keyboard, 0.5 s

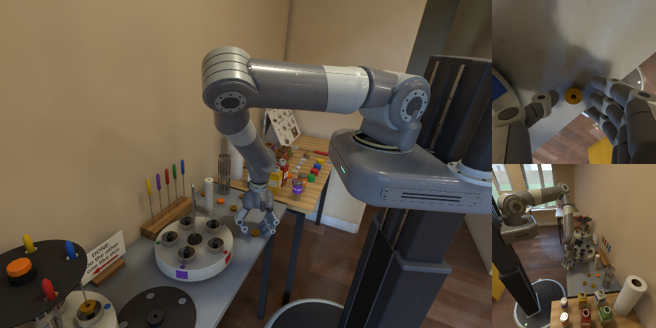R 69 646 786, 1 100 0, 97 -1 26, 50, tips 0 -37 175, 30 36 178, 0 36 178, -30 36 178. Base. Camera 677, 2 44 90, 100 -5 0

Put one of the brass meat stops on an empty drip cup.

> f6 x14 thumb 0 10 -2 index 0 -5 -1 middle 0 -5 -1 ring 0 -6 -1
